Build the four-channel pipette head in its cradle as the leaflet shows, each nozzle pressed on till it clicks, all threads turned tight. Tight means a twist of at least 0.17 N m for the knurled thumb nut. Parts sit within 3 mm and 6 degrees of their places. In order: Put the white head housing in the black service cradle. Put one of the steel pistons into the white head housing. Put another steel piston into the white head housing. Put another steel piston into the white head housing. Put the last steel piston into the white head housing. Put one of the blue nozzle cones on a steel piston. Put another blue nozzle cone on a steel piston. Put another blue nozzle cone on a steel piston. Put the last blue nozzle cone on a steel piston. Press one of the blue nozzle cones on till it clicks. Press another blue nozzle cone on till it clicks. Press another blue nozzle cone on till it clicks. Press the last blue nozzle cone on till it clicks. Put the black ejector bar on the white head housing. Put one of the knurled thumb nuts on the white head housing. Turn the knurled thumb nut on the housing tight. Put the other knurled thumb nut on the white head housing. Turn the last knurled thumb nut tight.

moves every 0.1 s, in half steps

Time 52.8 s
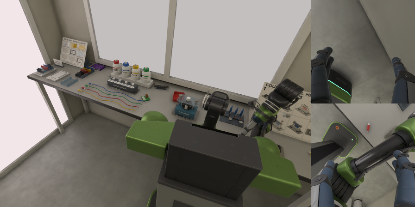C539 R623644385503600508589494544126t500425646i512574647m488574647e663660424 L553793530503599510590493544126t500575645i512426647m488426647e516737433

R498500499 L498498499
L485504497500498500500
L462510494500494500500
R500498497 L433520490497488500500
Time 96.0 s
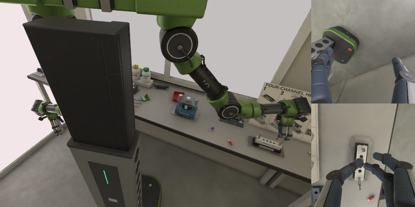C539 R684672403516597484475488404010t500491645i512530646m488507645e584612393 L337724456523597492470515594126t500575645i512426647m488426647e405637416

hold
hold
R498498499
R498498499
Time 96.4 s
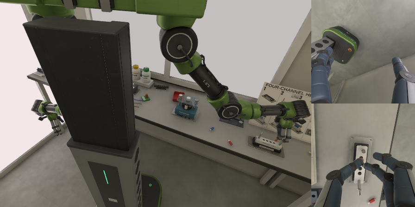C539 R684674403516597484475488404010t500491645i512530646m488507645e584612393 L337724457523597492470515594126t500575645i512426647m488426647e405637416

hold
hold
R498502499499500502500
R498508499496500505500
R500514500498500506500
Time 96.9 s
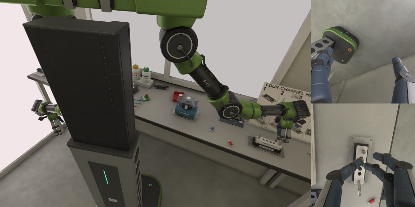C539 R684675403515597483475487404010t500491645i512530646m488507645e585612393 L337724457523597492470515594126t500575645i512426647m488426647e405637416

R498516499498500506500
R498520499
R498520499499500502500
R498522499
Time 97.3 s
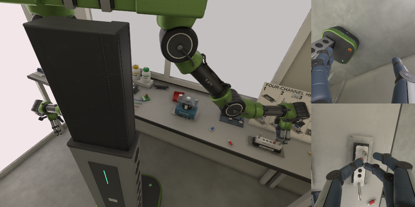C539 R684679403512598482476485404010t500491645i512530646m488507645e588609394 L337724457523597492470515594126t500575645i512426647m488426647e405637416

R498520499
R497514498
hold
hold
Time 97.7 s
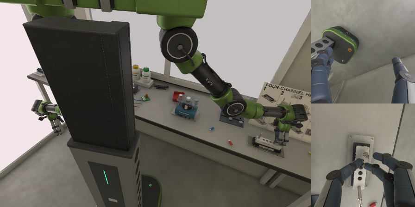C539 R684682403512598482476485404010t500491645i512530646m488507645e588609394 L337724457523597492470515594126t500575645i512426647m488426647e405637416

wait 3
R497498500
hold
hold
Rt500497499m500503500
hold
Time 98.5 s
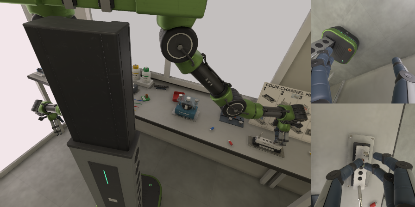C539 R684682403512598482476485404011t500490645i512530646m488508645e588609394 L337724457523597492470515594126t500575645i512426647m488426647e405637416

Rt500497499
R498496499t500496500m500503500
Rm500504500
Rt500497501m500504501
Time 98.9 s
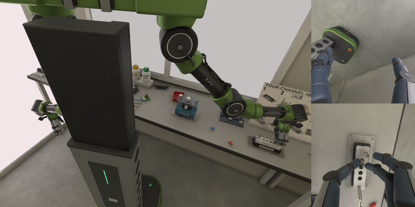C539 R684682403512598482476485404017t500486644i512530646m488511645e588609394 L337724457523597492470515594126t500575645i512426647m488426647e405637416

Rm500503501
Rm500502501
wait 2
R497476498
R496452499
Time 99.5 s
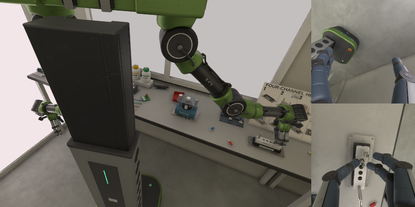C539 R684681403512598482476485404020t500484645i512530646m488514646e588609394 L337724457523597492470515594126t500575645i512426647m488426647e405637416

R491426508497496498500
R485420524494492495500
R472440551490482490500
R457472575486474485500
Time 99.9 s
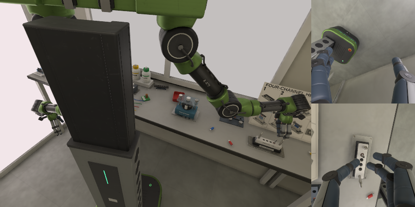C539 R682669407516597479480483404020t500484645i512530646m488514646e584613396 L337724456523597492470515594126t500575645i512426647m488426647e405637416

R447502595486466482500
R443516604487464483500
R442522609491462486500
R442524609496460489500
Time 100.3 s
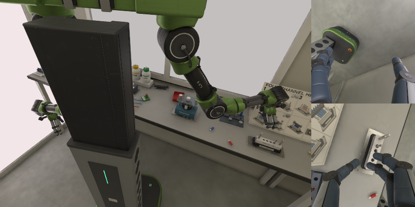C539 R674670425530592477498476403020t500484645i512530646m488514646e572621403 L337724457523597492470515594126t500575645i512426647m488426647e405637416

R442524609501460496500
R443524607504460501500
R445522608507460508500
R445524608508460513500
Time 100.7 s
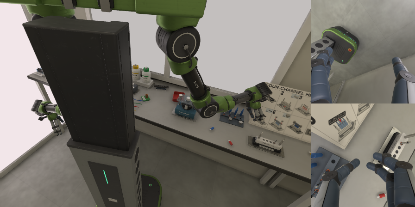C539 R665674442536592484518476405020t500484645i512530646m488514646e566624407 L337724457523597492470515594126t500575645i512426647m488426647e405637416

R447522605510462517500
R451520600509464522500
R458516584507470520500
R467512565505476516500
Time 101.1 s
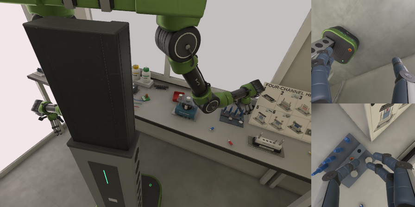C539 R655679463527596497544485411020t500484645i512530646m488514646e569621413 L337724457523597492470515594126t500575645i512426647m488426647e405637416

R480506537504486511500
hold
R496498502
hold
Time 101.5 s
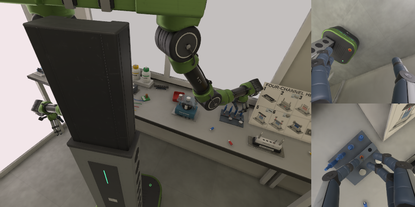C539 R653680468523597500550489414020t500484645i512530646m488514646e571619415 L337724457523597492470515594126t500575645i512426647m488426647e405637416

hold
hold
R501514498
R501528498
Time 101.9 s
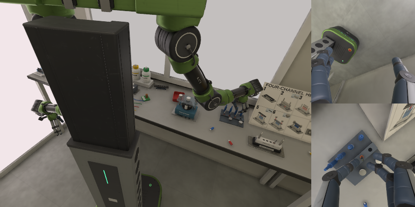C539 R653681468523597500550489414020t500484645i512530646m488514646e571619415 L337724457523597492470515594126t500575645i512426647m488426647e405637416

R501540498498500499500
R500540497
R500536497
R497528498
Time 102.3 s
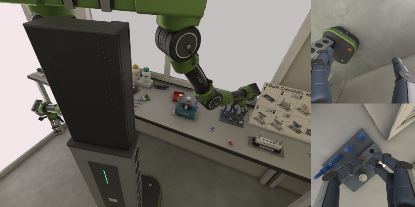C539 R653689467523597500550488414020t500484645i512530646m488514646e572618416 L337724457523597492470515594126t500575645i512426647m488426647e405637416

R498516499
R498506499
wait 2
Rt500503501m500496499
hold
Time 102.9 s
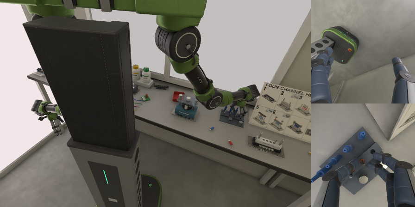C539 R653690467523597500550488414020t500485645i512530646m488514646e572618416 L337724457523597492470515594126t500575645i512426647m488426647e405637416

Rt500503500m500496499
Rt500505499m500496499
Rm500496499
Rt500503500m500496499
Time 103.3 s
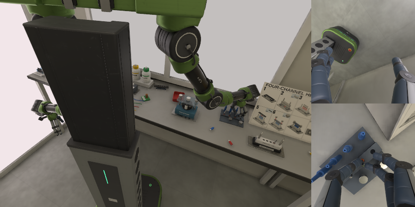C539 R653690467523597500550488414013t500490645i512530646m488509645e572618416 L337724457523597492470515594126t500575645i512426647m488426647e405637416

Rm500496499
Rt500502500m500497500
Rt500503500
Rt500504500m500497500
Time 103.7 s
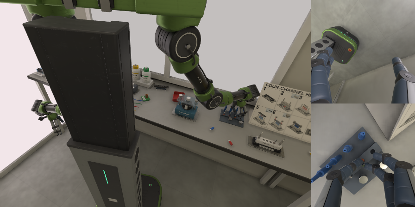C539 R653690467523597500550488414012t500490646i512530646m488508645e572618416 L337724457523597492470515594126t500575645i512426647m488426647e405637416

Rt500504499m500496499
Rt500504498m500495498
Rm500493497
hold
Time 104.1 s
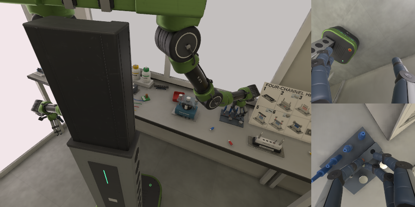C539 R653690467523597500550488414010t500492646i512530646m488508646e572618416 L337724457523597492470515594126t500575645i512426647m488426647e405637416

hold
R498476499
R499452494
R506426482501504496500
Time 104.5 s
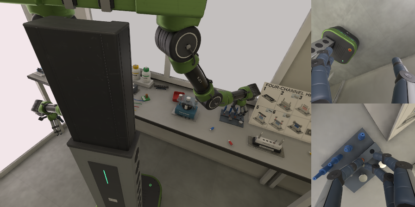C539 R653687467523597500550488414010t500491646i512530646m488508646e571619416 L337724457523597492470515594126t500575645i512426647m488426647e405637416

R512420464499510492500
R525430436499518484500
R535446412498524479500
R542464392497530478500
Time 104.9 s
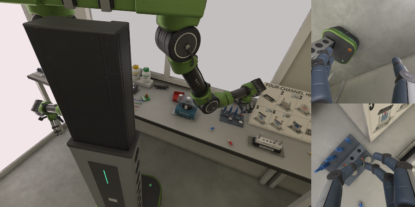C539 R657675458531595497541484410010t500491646i512530646m488508646e567623411 L337724457523597492470515594126t500575645i512426647m488426647e405637416

R546470387497532480500
R550474385497532488500
R550474385498532493500
R551474384500534500500
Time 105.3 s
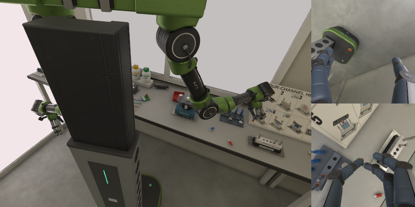C539 R666670438537592489522480405010t500491646i512530646m488508646e566625405 L337724457523597492470515594126t500575645i512426647m488426647e405637416

R551474384502534504500
R551474384504534511500
R550478385508532516500
R547498393510530520500
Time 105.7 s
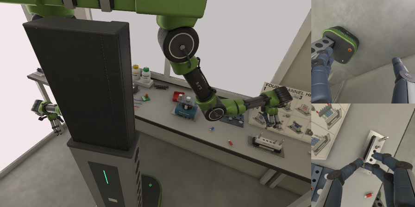C539 R675666418530594484503483402010t500491646i512530646m488508646e574621399 L337724457523597492470515594126t500575645i512426647m488426647e405637416

R540522405511524518500
R526544437508516513500
R512548467505508506500
R503536490
